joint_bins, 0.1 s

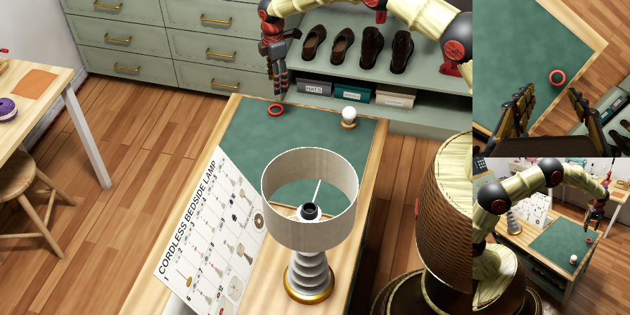R joints 31 45 22 57 0 56 -64, 670 -386 162, -1 2 -100, 53 -84 -2, 66. Torso joints 307. Base. Camera 385 994 1383, 21 -63 -75, -97 -21 -9

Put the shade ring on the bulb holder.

129 136 128 123 129 126 117 128 128 128 128 128
